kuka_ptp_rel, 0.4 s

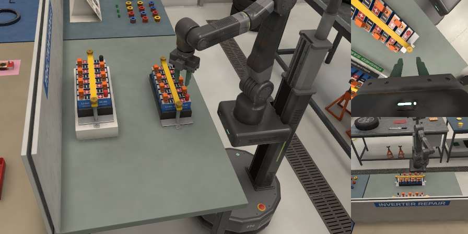R joints -19 10 87 0 82 152, 437 62 232, 0 0 -100, -73 69 0, 36. Torso joints 407. Base. Camera 765 1121 1067, -21 -70 -68, -97 21 8

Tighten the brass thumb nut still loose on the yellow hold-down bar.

PTP_REL {A1 0.02, A2 -0.26, A3 -0.75, A4 0.00, A5 1.01, A6 -0.02}
